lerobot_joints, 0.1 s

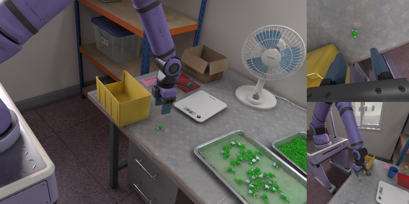R joints 5 50 -4 105 5 26 5, 824 -158 126, -1 -1 -100, -30 -95 1, 49. Camera 205 -763 746, 56 60 -57, 77 -63 9
{"j1.pos": 5.5, "j2.pos": 49.8, "j3.pos": -3.7, "j4.pos": 104.6, "j5.pos": 5.4, "j6.pos": 25.9, "j7.pos": 4.7, "grip.pos": 52}

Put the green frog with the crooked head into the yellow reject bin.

{"j1.pos": 6.2, "j2.pos": 54.8, "j3.pos": -3.5, "j4.pos": 102.6, "j5.pos": 6.2, "j6.pos": 22.3, "j7.pos": 5.1, "grip.pos": 52}
